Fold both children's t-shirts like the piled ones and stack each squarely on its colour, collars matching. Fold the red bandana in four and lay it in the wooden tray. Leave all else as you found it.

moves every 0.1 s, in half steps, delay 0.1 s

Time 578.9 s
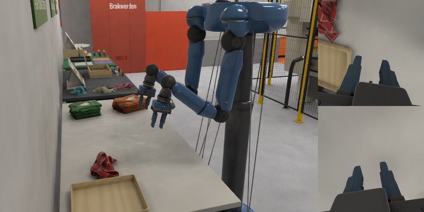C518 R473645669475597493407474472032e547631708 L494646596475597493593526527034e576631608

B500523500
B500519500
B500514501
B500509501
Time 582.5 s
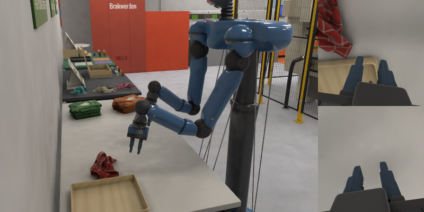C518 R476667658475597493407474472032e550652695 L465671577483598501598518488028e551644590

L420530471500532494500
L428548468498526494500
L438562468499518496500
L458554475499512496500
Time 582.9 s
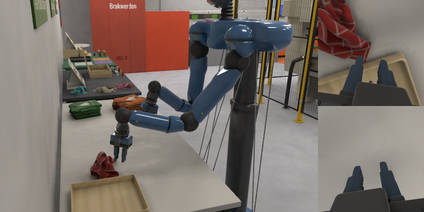C518 R476667658475597493407474472032e550652695 L448679570489599504594512468028e534633585

L476536483497508499500
L491516493498504501500
L499504498
L500500500
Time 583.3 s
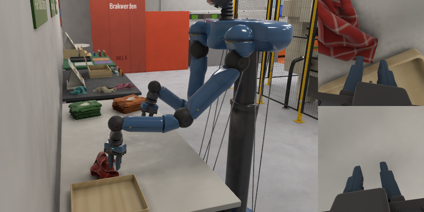C518 R476667658475597493407474472032e550652695 L443686567491599504592510463028e527627582

hold
L500502500
L497510503497500499500
L494520507
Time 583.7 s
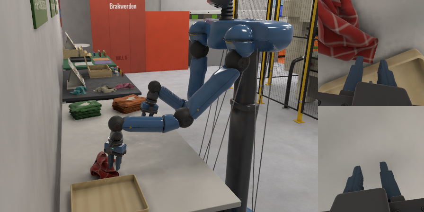C518 R476667658475597493407474472032e550652695 L443687567490599504592510463028e527627582

L492530507495500498500
L491540505493500498500
L495546504
L498544501
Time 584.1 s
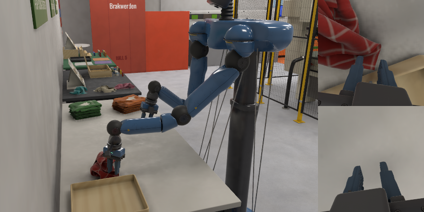C518 R476667658475597493407474472032e550652695 L441694569492600500592507462028e524625584

L499536498498500501500
L502526499
L502512499
L500502500
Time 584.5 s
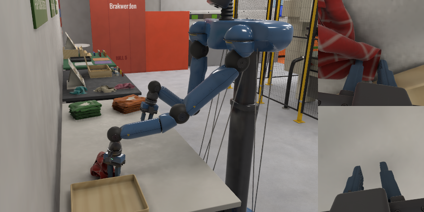C518 R476667658475597493407474472032e550652695 L441702568492600499592507462028e522622584

L500500500
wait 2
L500502500
L500504500
L500504500500500500497
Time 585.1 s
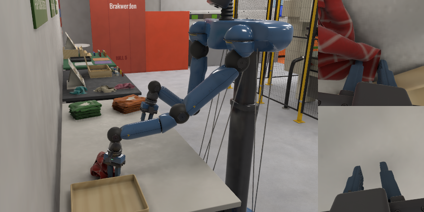C518 R476667658475597493407474472032e550652695 L441702568492600499592507462028e522622583

L500504500
hold
L500506500500500500508
hold
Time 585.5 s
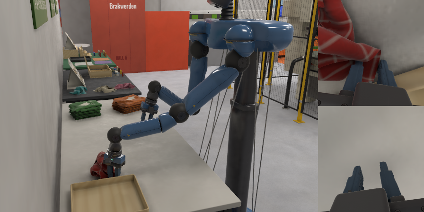C518 R476667658475597493407474472032e550652695 L442702568492600499592507462026e521622583

L498504501501500502497
L496506501
L496506501500500500493
L494504502
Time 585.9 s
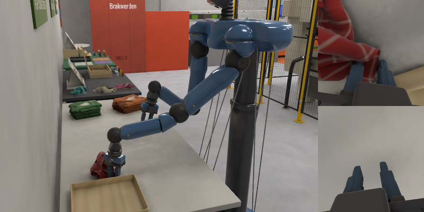C518 R476667658475597493407474472032e550652695 L441702568492600499592507462028e521621583

L493504503501500502495
L493504503
L493504503500500500492
L487504505500500500492
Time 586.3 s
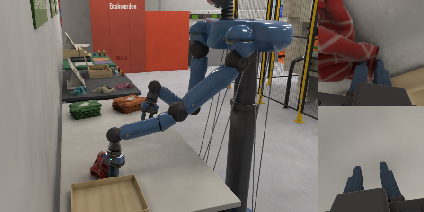C518 R476667658475597493407474472032e550652695 L441702569492600499592507462016e520620583

L485504506
L491504505
hold
L503506501
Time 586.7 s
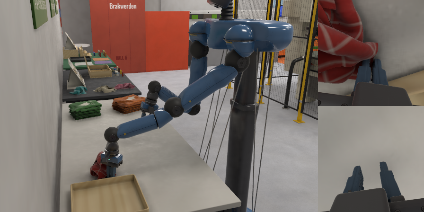C518 R476667659475597493407474472032e550652695 L438702570492600499592507462008e516614583

hold
L503506501500500500500
hold
hold
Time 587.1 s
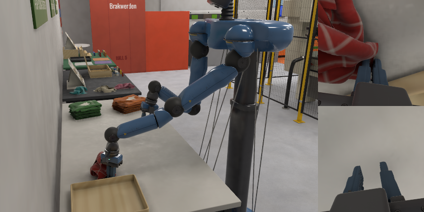C518 R476667658475597493407474472032e550652695 L438702570492600499592507462008e516614583

hold
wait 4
L501494502
L503484503
L506464504500500500495
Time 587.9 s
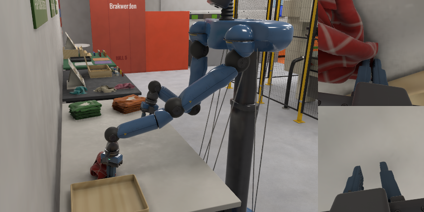C518 R476667658475597493407474472032e550652695 L438702570492600499592507462007e516615583

L507446506501498502500
L508436510500496506500
L509434512500496511500
L511438513500496511500
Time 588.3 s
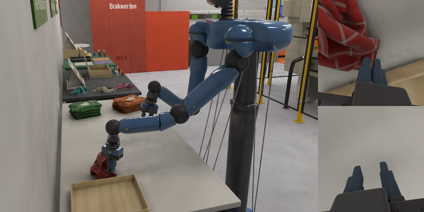C518 R476667658475597493407474472032e550652695 L439691571489599499593510464006e524624585

L507462508
L503488501
L500498500500500500500
L500500500
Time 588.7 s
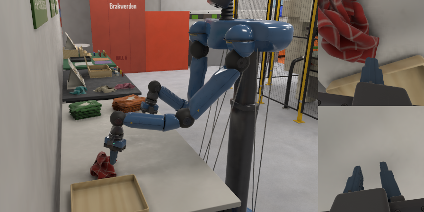C518 R476667658475597493407474472032e550652695 L441683573484599499593514465000e528629586

L500500500
hold
L500498500500500500507
L499496498499500498500
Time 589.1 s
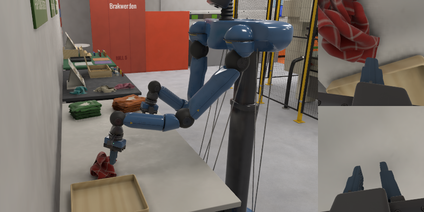C518 R476667658475597493407474472032e550652695 L440683573484599499593514465000e528629586

L496494495500500496514
L492488490502500493500
L488482485503500490516
L485480482502500489500
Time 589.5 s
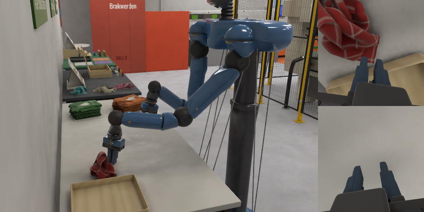C518 R476667658475597493407474472032e550652695 L439681572487599499593512465014e526626585

L485480482501500487505
L489482487500500489500
L492486490500500494500
L497492493500500496500
